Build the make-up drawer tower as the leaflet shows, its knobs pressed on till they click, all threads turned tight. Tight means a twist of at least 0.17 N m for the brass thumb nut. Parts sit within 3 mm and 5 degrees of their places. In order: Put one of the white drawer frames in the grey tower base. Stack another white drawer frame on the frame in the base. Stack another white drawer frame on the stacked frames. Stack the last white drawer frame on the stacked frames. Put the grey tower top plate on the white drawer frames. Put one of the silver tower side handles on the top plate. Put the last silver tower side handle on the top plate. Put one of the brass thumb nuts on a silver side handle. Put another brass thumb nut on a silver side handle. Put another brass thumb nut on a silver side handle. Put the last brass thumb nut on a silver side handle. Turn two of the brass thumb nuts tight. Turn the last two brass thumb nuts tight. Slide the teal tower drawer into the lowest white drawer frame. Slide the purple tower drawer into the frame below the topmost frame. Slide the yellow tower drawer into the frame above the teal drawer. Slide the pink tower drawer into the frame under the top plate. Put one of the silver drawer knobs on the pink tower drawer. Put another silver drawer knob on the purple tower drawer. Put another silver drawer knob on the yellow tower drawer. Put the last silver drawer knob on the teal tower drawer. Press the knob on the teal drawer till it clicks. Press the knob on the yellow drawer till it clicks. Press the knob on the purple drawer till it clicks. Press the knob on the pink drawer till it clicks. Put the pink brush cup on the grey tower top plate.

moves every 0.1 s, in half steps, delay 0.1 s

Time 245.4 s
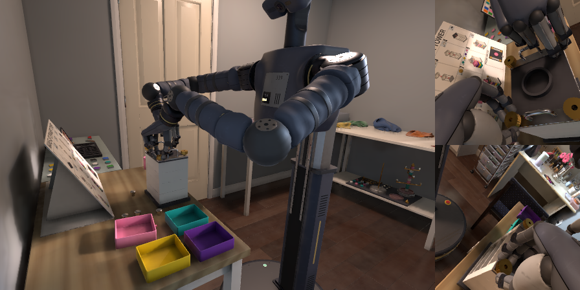C516 R457564477501600500574499432015t514531624i524561625m505563625r490543556l478542550e469510561 L455563439500600500582500443015t515467623i524435625m505439624r490457555l478459551e526531365

Ri497483493m500487494
R500498500499498502500 L505500504500502500500
hold
hold
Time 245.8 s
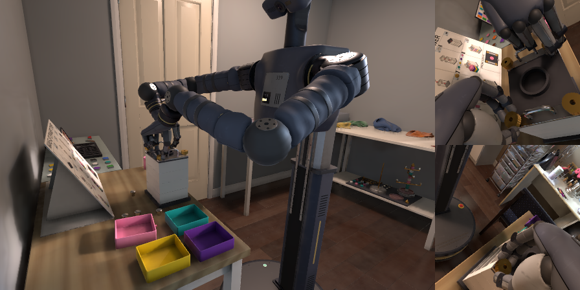C516 R457563477500600500581500442015t517531624i524561625m505561625r490543556l478542550e467510558 L455564439500600500579500439015t515467623i524435625m505439624r490457555l478459551e526531365

L503500502500510500500
L502500504500516500500
L502500504501512498500
R498500499t504529488m500488495 L503500502501506498500
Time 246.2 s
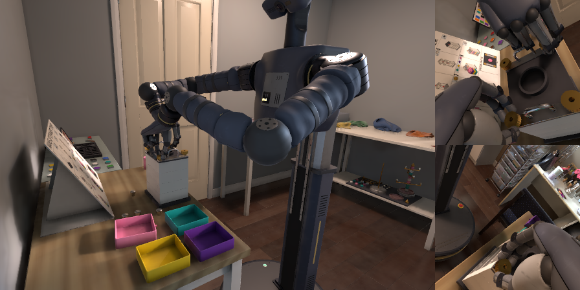C516 R457563477500600500581500442015t517531624i524561625m505561625r490543556l478542550e468510559 L455564439499600500576500435015t515467623i524435625m505439624r490457555l478459551e526530365

hold
hold
Rt502515495i498491497m500494497 L502500504t498488496i499509497m500504498
R500500500500494500500t501500500i500500501m500499500 L501500506498496499500t500499500i500501500m500501500
R500500500500460500500t500499500i500502500m500501500e481494469 L502500504498470499500t500501500i500498500m500498500
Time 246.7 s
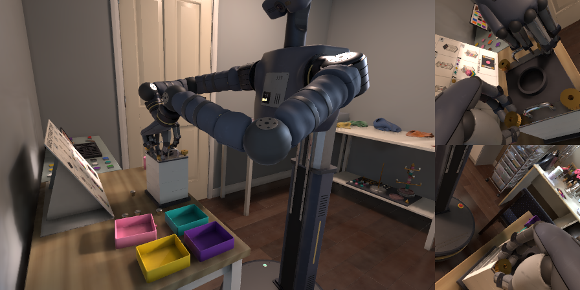C516 R457564477500600500581500442016t517531624i524562625m505562625r490543556l478542550e468510559 L455564439500600500575500433015t515467623i524435625m505439624r490457555l478459551e526530365

R500500500500422500500t500498500i500503500m500503500 L503500502500442500500t500502500i500497500m500497500
R500500500502402501500t500497499i500503499m500504499 L503502502500426500500t500503499i500496500m500496500
R500500500502406501500t499494500i500505500m500506500r500499502l500499501 L503500502500422500500i500496500m500496500
R500498500500440500500t498495500r500498506l501498505 L503500502500420500500t500503500i500499500
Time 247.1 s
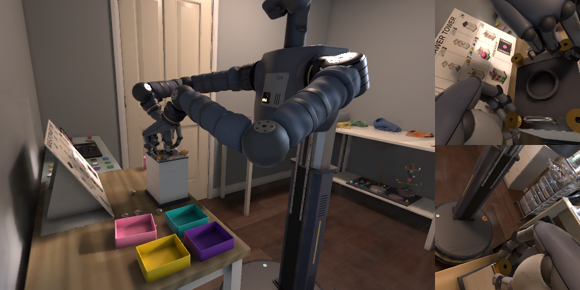C516 R457564477500600500599500485022t517528624i524565626m505565625r490543556l478542550e462510548 L455564439500600500593500463022t515471624i524432625m505436624r490457555l478459551e525532367

Rt498497500m501503500r500499504l500498504 L502498501500426500500t500503500r500501502l500501502
R500500503500496500500t499500500m501501500r500497504l501498506 L502500501500452500500t500503501m501498501r500502506l501503503
Rr500499505 Lm501498501r500501504l500502505
Rl501500504 Lm501498501r500502504
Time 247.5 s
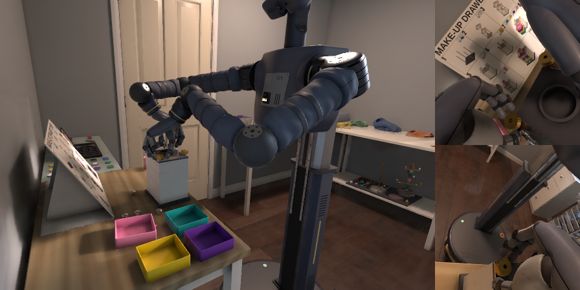C516 R457563477500600499599500512031t516524624i524569626m506569625r490541560l478540555e460511542 L455563440500600501599500510027t515474624i524430625m505433624r490459558l478460553e522536375

Rl500500502 Lr500501505l500500502
Rr500500502l500500502 Lm500499500l501500502
Rt499500500l500500501 Lr500499503
Rt500502500i499497499m500499500r500500501 Lt500498500i500501500m500501500r500499502l501500503
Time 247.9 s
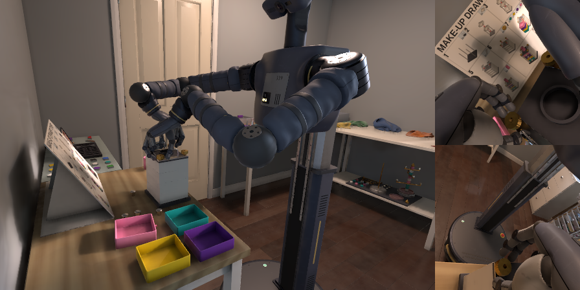C516 R457563477500600500599500512030t516524624i524569626m506569625r490540565l479539559e460511542 L455564439500600501599500511029t515475624i524430625m506431625r490460564l478461556e522536375

R502500501t500508499i499494499m500497499r500501499l500500499 L499500502t501492498i499504499m500504499r500499500l500500501
Rt500505500i500494500m500496500r500501500l501500500 L497500500t500495500i500505500m500504500r500500501l500500502
Rt500504500m500496500 Lm500504500
Rt499498500i500496500m500496501r500500501l500500501 Lt499503501i500503501m500503501
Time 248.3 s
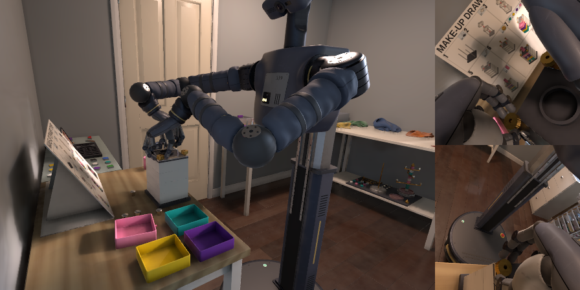C516 R457563477500600500599500512022t516528624i524564625m506567625r490540565l479539559e460511542 L455564440500600500599500511022t516471624i523434625m506434624r490459565l478461559e522536376

Ri500494500m500496501 Li500505500m500504500
Ri500499500m500495500 L500500500i500506500m500504500
Rt500506499i499497499m500498499l500500499 Li500501500m500505500
Rt501516496i498493497m500494497r500500498l500500498 Lt501493499i499504499m500502499
Rt503526491i498487495m499489494r500500497l501500497 Lt502481495i498509497m500507497r500500498l501499498
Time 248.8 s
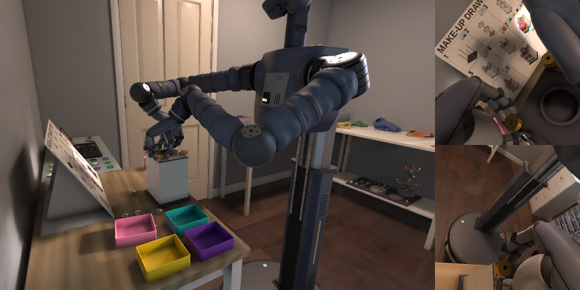C516 R457563477500600500599500512020t515528624i524562626m506563626r490540566l478539560e460511543 L455563440500600500599500512021t515474625i524437626m506439626r490460566l478461560e522536376

Rt502521493i498489496m499490495 Lt503472490i498515495m499511494r500500497
Rt501518495r500500497l501501497 Lt503471489i498516494m499513494l501500497
Rm500491496r500500497 Lt504472489i497517493m499514493r500500497l500500497
Rt501519494m500490496l500500498 Li497518493m500513494r500500497
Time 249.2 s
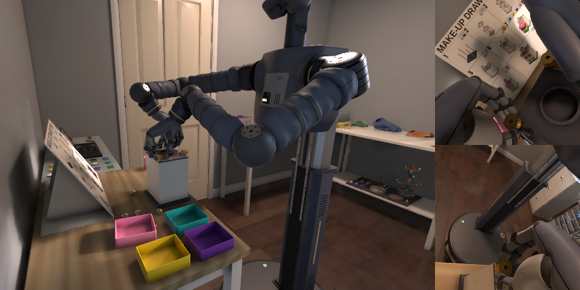C516 R457564477500600500599500512017t515530624i524561625m505562625r491540562l479540556e460511543 L455564440500600500599500511015t514470624i524438626m506440624r490460563l479461557e522536376

Rt502523492i498488496m500489495r499500497l500500498 Lr500500497l500500498
Rt502525490i498487495m500488494l500500498 Li497517494m500512495r500500497l501499498
Rt502526490i498486495m500487494r500501497l500501498
R500500500500512500500l500501498 L502498501500510500500r500499497l500499498
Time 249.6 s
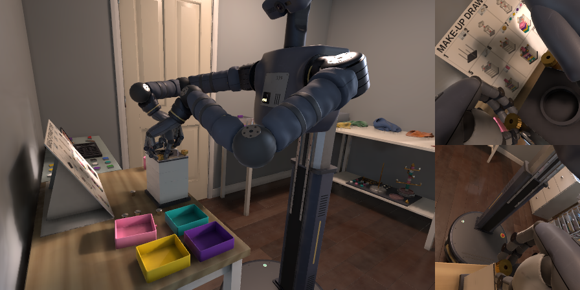C516 R457564477500600500599500512016t516531624i524561625m506563625r490540559l479540554e460511543 L455564440500600500599500512015t514470624i524438626m506441625r490460560l479460554e522536376

R501498498500530500500t501523492i497488496m500488495r500501498l500501498 L502498501500530500500e507488478
R500498500500534500500t500517494i497490496m500491496r500501498 L502498501500534500500
Rl500501499 L502500501500520500500i497518493r499499498l500499498
R501498498500506500500t503520493i498489496m500489495r500501499
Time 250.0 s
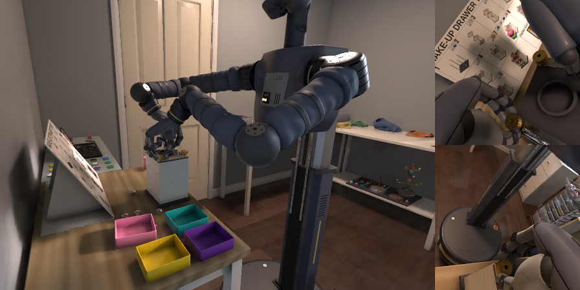C516 R457564477500600500600500494016t513531624i524561625m506563625r490542557l478541551e461511546 L455564439500600500600500495015t517470624i524437626m506442625r490459557l479459552e523534372

Rt505523492i498487496m499487495r499501499
Rt505526490i497486495m499486494 Lt501472489i498519493m500510495r500498499
R501498498500510500500t505526490 L503498502500512500500
R500500497500530500500r500501500 L503500502500530500500
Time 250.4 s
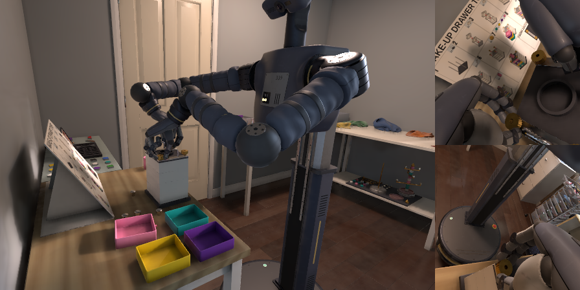C516 R457564477500600500600500492016t513531624i525560625m506563625r490542556l478542551e461511546 L455564439500600500600500493015t517470624i524438626m506442625r490457556l478458551e523534372

R500498497499534502500t506526490e510492526 L503500502500534500500
R500498497499520502500 Lt498472489
hold
hold
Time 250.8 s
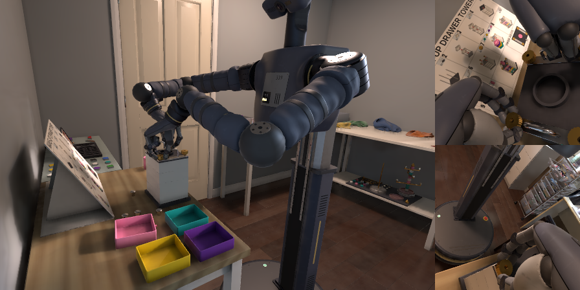C516 R457564477500600500597500475015t511531623i524560625m506563625r490543556l478542551e463510550 L455564439500600499597500476014t519469624i525437626m506442624r490457556l478458551e525533369

R500498497499512502500t509526490 L502498504501524498500
R498498496499520502500 L502498504501540498500t496473489m500509496
R498498496500516500500 L503498502502530501500
hold
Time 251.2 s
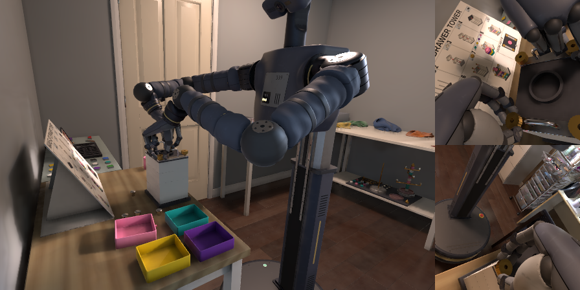C516 R457564477500600500595500468015t511531623i524560625m506563625r490543556l478542551e464510552 L455564439500600500592500461014t519469624i525437626m506442624r490457556l478458551e525532367

Lt494473489
Rt511526490i497486494 L505500504501502498500
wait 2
R498498499499482502500 L503500502500522500500
R498498499499466502500 L503500502500540500500
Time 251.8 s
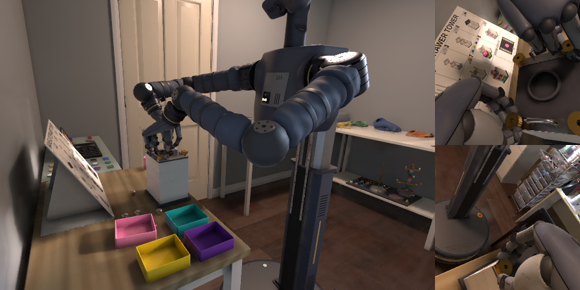C516 R457564477501600501594500466015t511531623i525560625m506563625r490543556l478542551e464510552 L455564439500600500591500459015t519469624i525437626m506441625r490457556l478458551e526532367

R497498498500474500500 L504500501500532500500t494473489
R498498499500490500500
Rt509526490i496483494
hold
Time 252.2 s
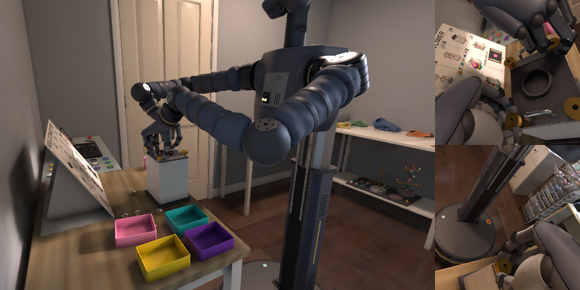C516 R457564477501600500598499483015t514532623i525562625m506562625r490543556l478542551e462511548 L455564439499600500582501443015t518469624i525438626m506441625r490457556l478458551e526531365

L504500501501504498500t493473489
L504500501500518497500
L504500501500528497500
L504500501500522500500
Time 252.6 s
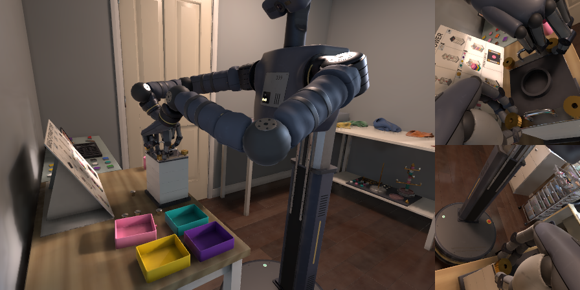C516 R457564477500600500598500483015t515532624i524562626m506562625r490543556l478542551e462511548 L455564439500600500579500439015t518469624i525438626m506441625r490457556l478458551e526530365

hold
hold
R498500499 L503500500500510497500t492473489
Rt507525489m500488494 L503500500500516500500
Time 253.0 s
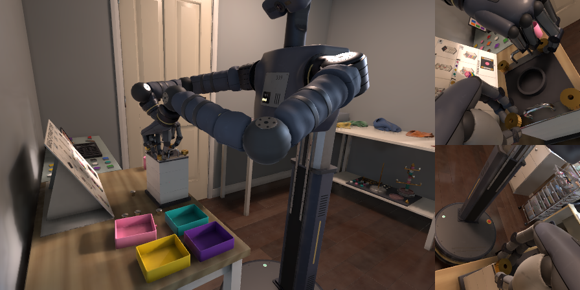C516 R457564477500600500598500483015t515532624i524562626m506562625r490543556l478542551e462511548 L455564440499600500573501432015t518469624i525438626m506441625r490457556l478458551e526530365

L503498500500514500500
Lt501476490i495519492m499508496
Lt514481493i496517494m499509495
L502498497t511490497
